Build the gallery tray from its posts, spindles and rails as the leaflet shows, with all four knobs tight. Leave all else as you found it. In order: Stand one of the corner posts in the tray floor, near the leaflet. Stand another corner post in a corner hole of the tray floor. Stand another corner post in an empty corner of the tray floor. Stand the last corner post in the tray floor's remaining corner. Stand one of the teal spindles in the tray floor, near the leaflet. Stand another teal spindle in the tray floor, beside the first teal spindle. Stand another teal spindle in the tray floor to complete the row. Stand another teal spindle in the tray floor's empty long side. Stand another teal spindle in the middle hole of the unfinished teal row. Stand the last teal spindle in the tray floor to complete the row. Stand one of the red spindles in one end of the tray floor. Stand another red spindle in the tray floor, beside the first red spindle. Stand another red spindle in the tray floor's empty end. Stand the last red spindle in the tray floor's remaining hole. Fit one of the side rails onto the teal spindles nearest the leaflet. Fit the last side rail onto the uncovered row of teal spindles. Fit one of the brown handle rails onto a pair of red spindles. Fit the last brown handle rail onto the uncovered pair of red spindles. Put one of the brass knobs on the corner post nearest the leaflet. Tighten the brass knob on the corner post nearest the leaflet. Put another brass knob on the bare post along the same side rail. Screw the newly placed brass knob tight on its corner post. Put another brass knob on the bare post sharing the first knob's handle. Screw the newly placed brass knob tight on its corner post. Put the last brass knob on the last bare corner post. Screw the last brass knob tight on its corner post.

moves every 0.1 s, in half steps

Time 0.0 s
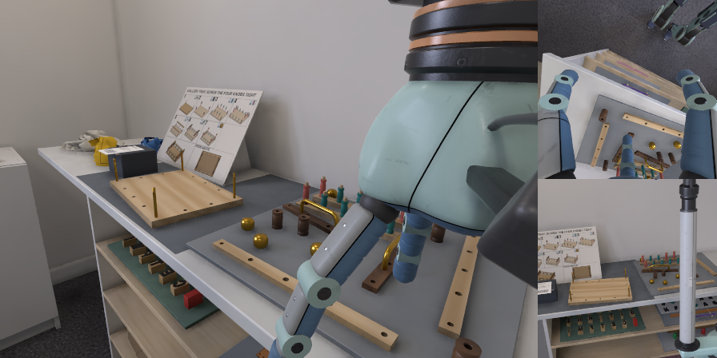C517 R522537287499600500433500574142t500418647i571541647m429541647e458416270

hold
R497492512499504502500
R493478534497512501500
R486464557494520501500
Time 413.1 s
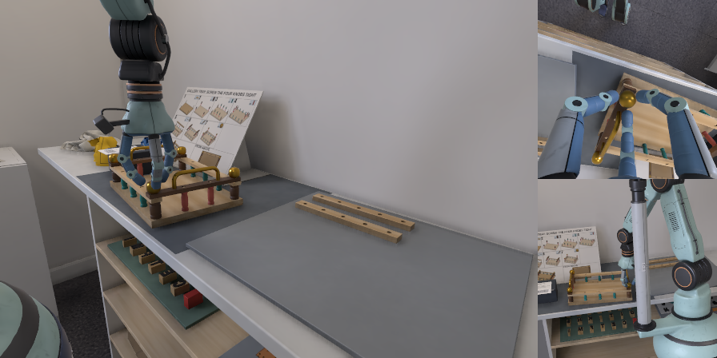C517 R442546393500600501437499577030t500477647i520511647m480511647e437413339

R500500500500390500500
R500500500501390498500
R500500500501390498500
R500500500498390499500
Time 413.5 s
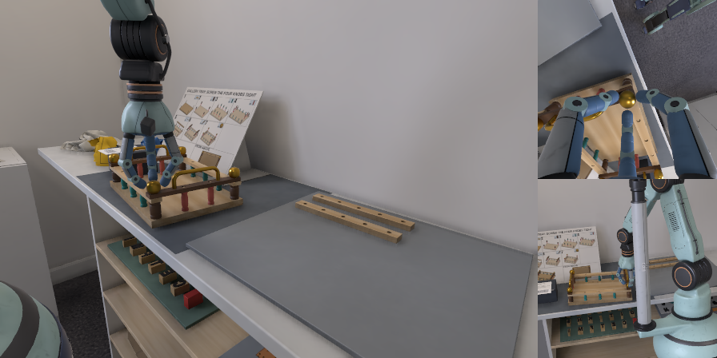C517 R442546393499600500401499515030t500477647i520511647m480511647e437414339

R502500501498390499500
R500504500501390498500
R500508500501388498500
R500510500500388500500
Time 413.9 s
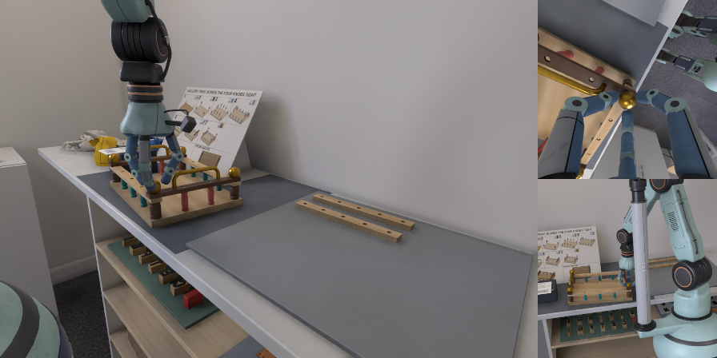C517 R442547393500600500430500429029t500477647i520511647m480511647e437414340

R500510500500396500500
R500506500500436500500
hold
hold
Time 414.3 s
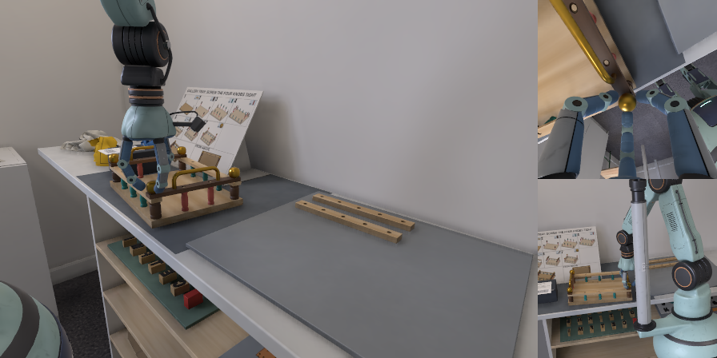C517 R442548393499600499472499404029t500477647i520511647m480511647e437415342

hold
R500500500500500500500t500505500i495497500m505497500
hold
Rt500505500i495497499m505497499
Rt500501500i498498499
Rt500506497i491495495m510494495
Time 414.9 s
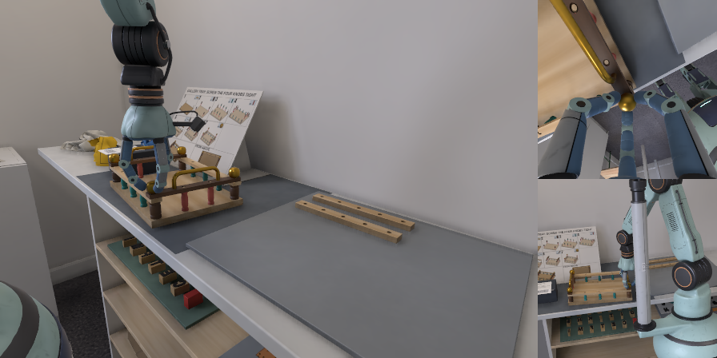C517 R442548393499600499472499404022t500481647i516509647m483509647e437415342

Rt500512494i484491491m517491491
Rt500516492i480489488m521488488
Rm520489488
R500500500500524500500t500514493i481489489
R500500500500564500500
R501500498500592500500
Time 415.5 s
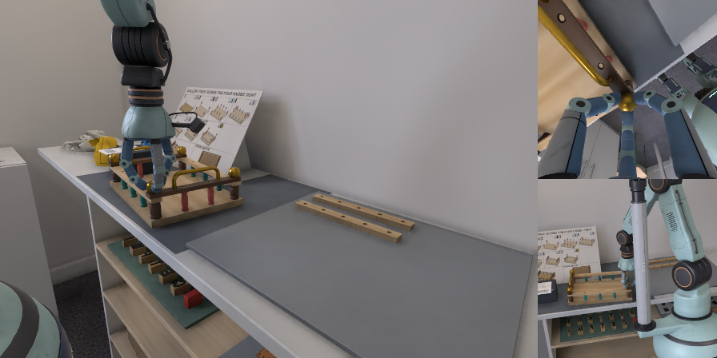C517 R442549393499600499459499409021t500482646i516509646m484510647e438415342

R501500498500602500500
R500500500500604500500
R500500500500602500500
R501500498500602500500
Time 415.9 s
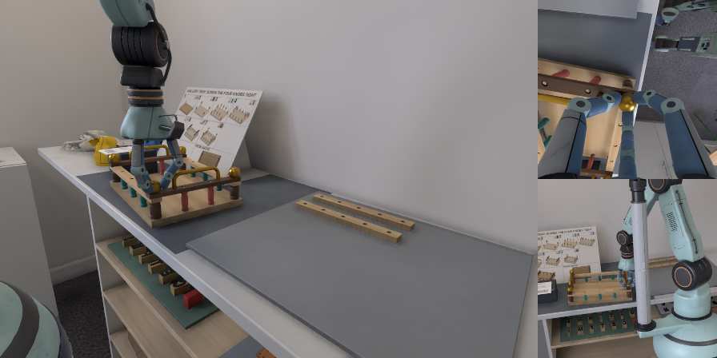C517 R442549393500600500404500472020t500482646i516509646m484510647e437415342

R501500498500602500500
R500500500500604500500
R500500500500602500500m518487488
R501500498500602500500
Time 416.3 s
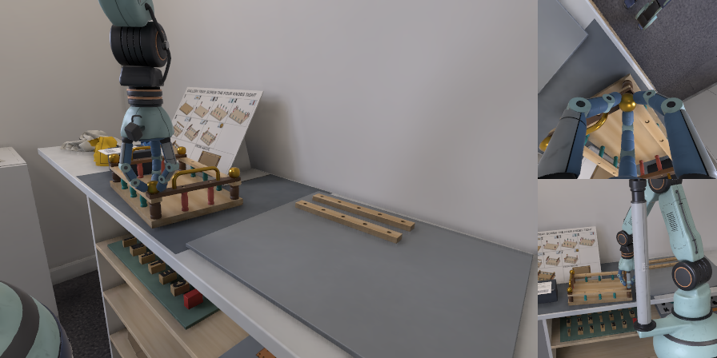C517 R442549393500600500412500547020t500482646i516509646m485510647e437415342

R501500498500604500500
R500500500500604500500
R500500500502602501500
R501500498502602501500i480491489m518487489
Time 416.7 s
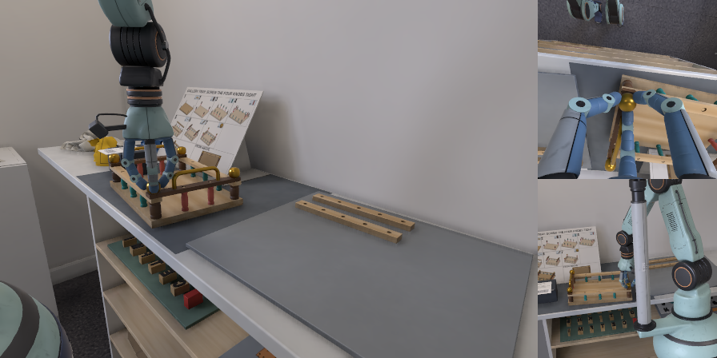C517 R442549393501600500470500595020t500482646i516508646m485510646e437415342

R501500498499604502500t500512494i482494491m514488491
R500500500499604502500t500513494i478496490m512482490
R500500500499604502500t500514493i477496489m513481489
R500500500499582502500t500512495i479498491m511483491
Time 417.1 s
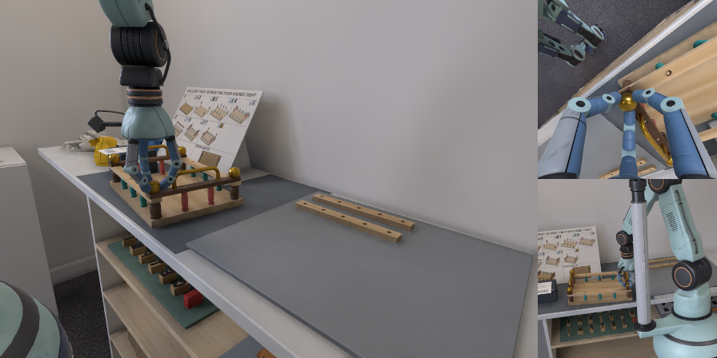C517 R442549393500600499546500589020t500482646i517506646m487512646e437415342

R500500500500540500500t500510495i481499492m509484492
Rt500512495i479498491m510482491
Rt500514494i477498490m512481490
Rt500515493i476497489m513480489
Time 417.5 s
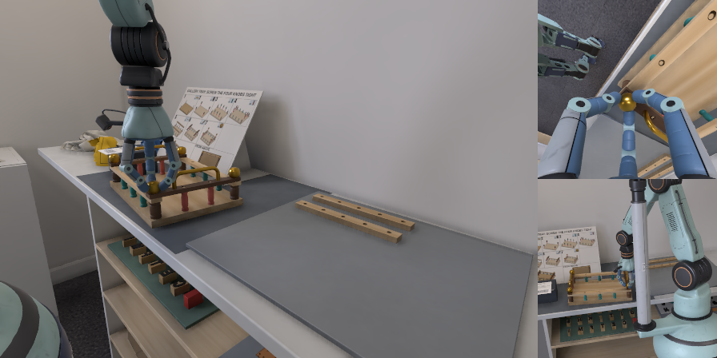C517 R442549393500600499560500580021t500481646i517506646m486511646e437415342

Rt501520489i470494483m520477483
R501502498t501521488i469493481m521476481
hold
R501504498i469493481
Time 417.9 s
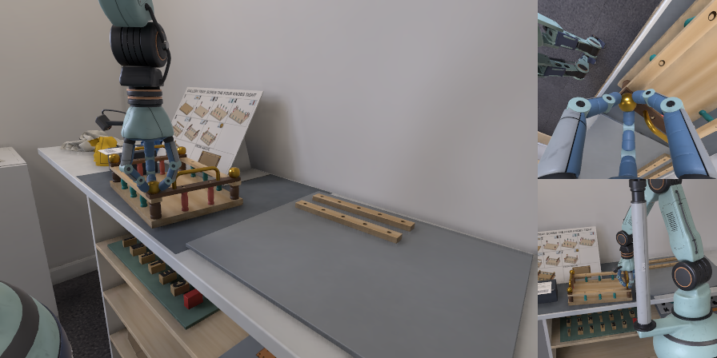C517 R442549393500600499560500580020t500482646i516507646m486511646e437415342

R503506499499524502500
R503504499499568502500t501521489m521475482
R503504499500598500500
R501504498500606500500t501521489i468494482m520474482
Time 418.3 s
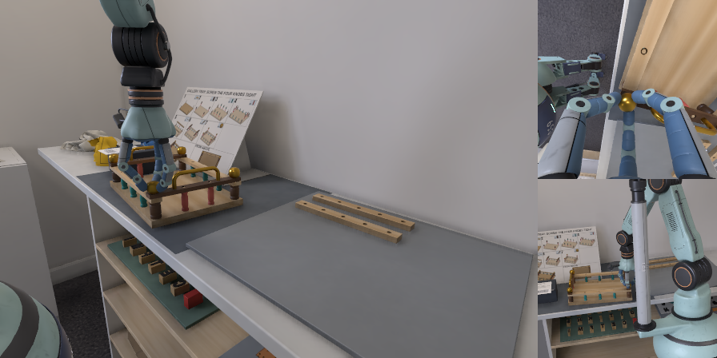C517 R442549393500600499592500539020t500482646i517506646m486511646e437415342

R501504498500582500500
R503504499500542500500t501521488i467496481
R501504498500514500500t501522488i467498482m519472481
hold
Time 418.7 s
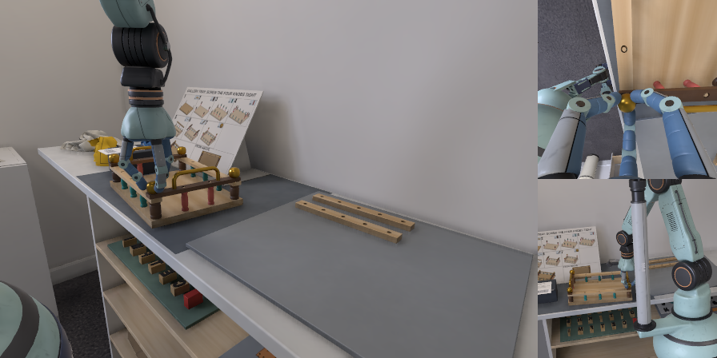C517 R442549393500600499599500513019t500482646i516504646m487512646e438415342

Rt501522488i467500482m518470481
R501504498500520500500
R502504497500550500500t501521488i467501482m517469480
R502504497500554500500
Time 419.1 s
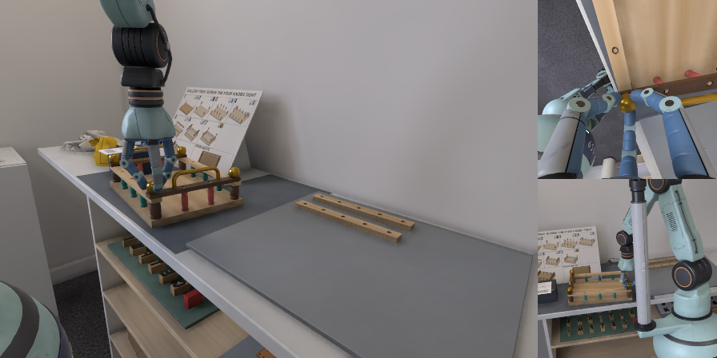C517 R442549393500600500600500497019t500482646i516504646m487512646e437415342

R501504498500532500500t501521488i467503482m517468480
Rt501521488i467504483
Rt501521488i467505483
Rt501521488
Rt501511495i482499492m513484491
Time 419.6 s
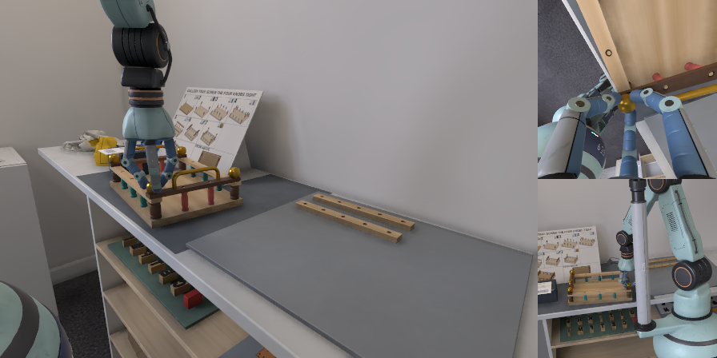C517 R442549393500600500599500485019t500482645i516503645m487513646e438415342

R500502496t500500501i500499500m501500500
Rt500498500i502501500m498501500
Rt500496500i502503500m495501500
Rt500490499i508509500m488503500
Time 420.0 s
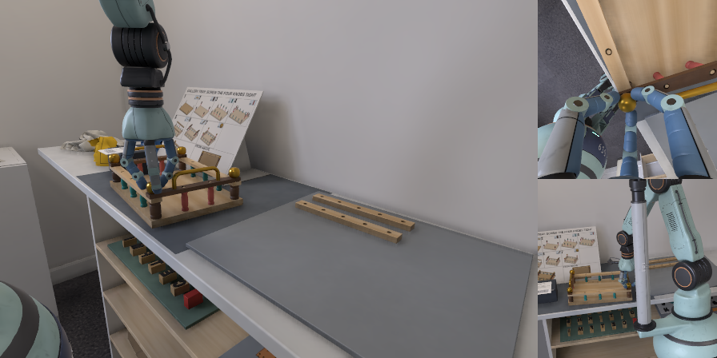C517 R442549393500600499599500483026t500478646i520504646m485515646e437415342

Rt500488500i509510500m487502500
Rt500493500i508512500m490501500
Rt500498501i506509501m495499501
R502486501i503508501
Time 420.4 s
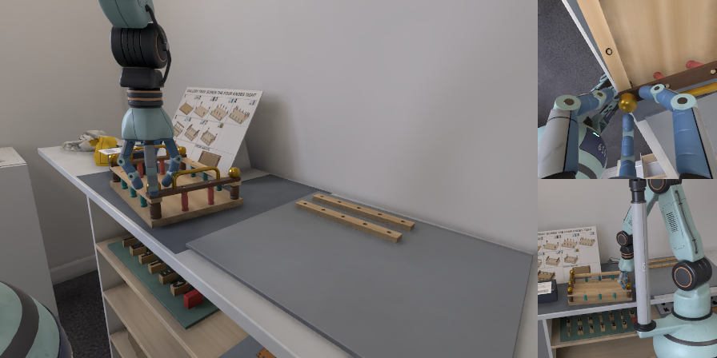C517 R442549393500600499599500483045t500470646i528511646m474516646e437415342

R501460503500496500500i502508501
R498440511500478500500i500508501m500499500
R492434524502448501500i498502501
R487444537503426502500i497498500
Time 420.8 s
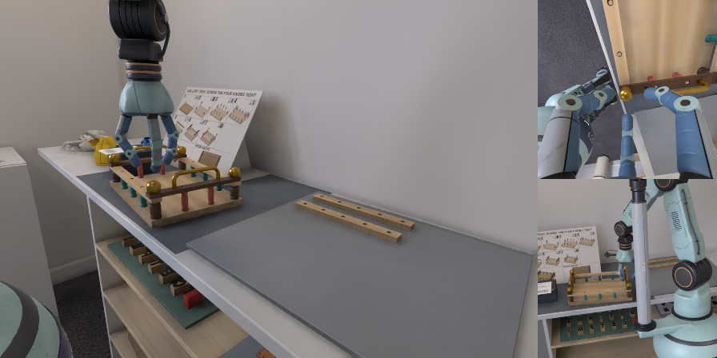C517 R441536396500600501599500510047t500470647i528519647m474515647e436411335

R485464543502418504500i497496500
R485478543502414504500
R485482543502412504500
R485482543502412504500
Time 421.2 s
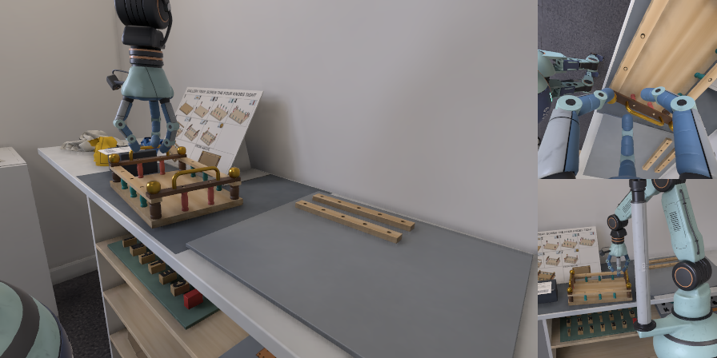C517 R438531406496600501573502569044t500470647i526515647m474515647e435412337

R485482543500412504500
R486482545500410504500
R486482545500410504500
R486482541500418504500
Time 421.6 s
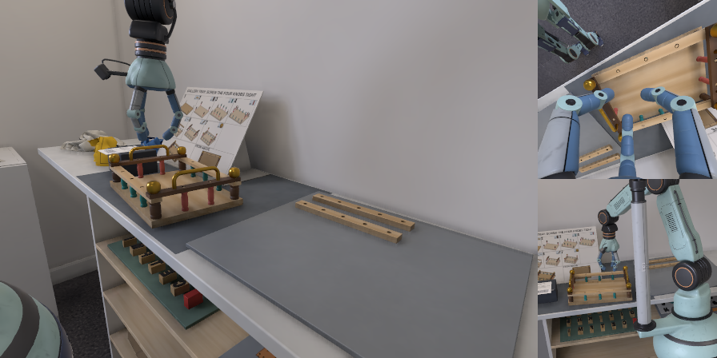C517 R435527416493600497514504599044t500470647i526515647m474515647e435415343

R488484535498428503500
R490490527498442503500
R492492521499460502500
R495496511500478500500
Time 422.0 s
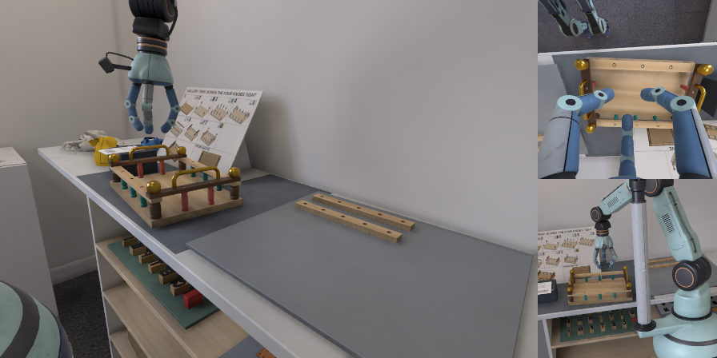C517 R433525421493599492476506597044t500470647i526515647m474515647e434418349

R500498504500490500500
hold
hold
hold
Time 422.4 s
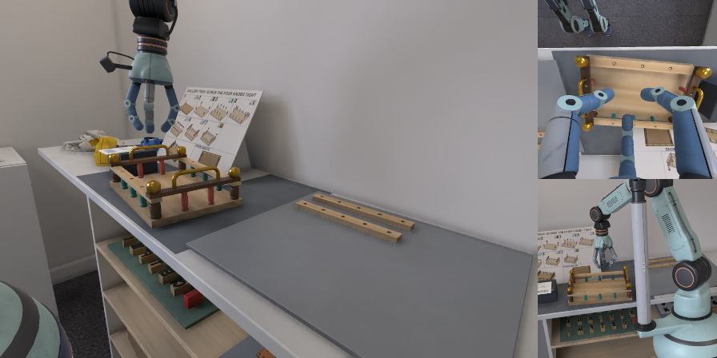C517 R433525421493599492474506596044t500470647i526515647m474515647e434418350

hold
hold
hold
hold
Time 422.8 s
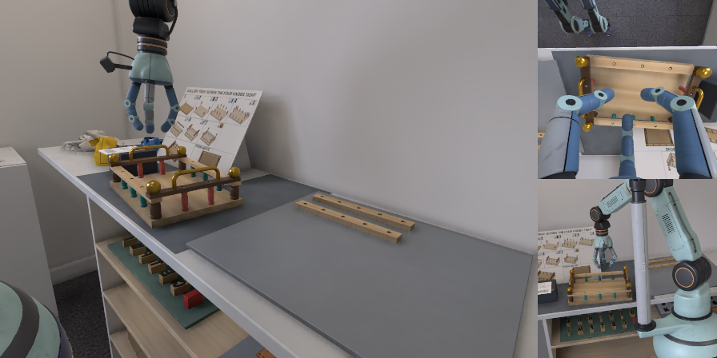C517 R433525421493599492474506596044t500470647i526515647m474515647e434418350

hold
hold
hold
hold
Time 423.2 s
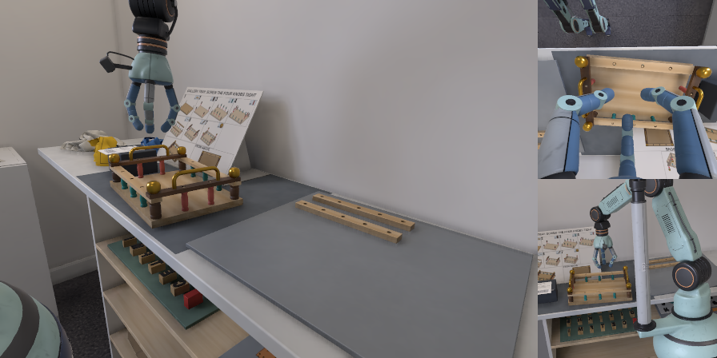C517 R433525421493599492474506596044t500470647i526515647m474515647e434418350

done
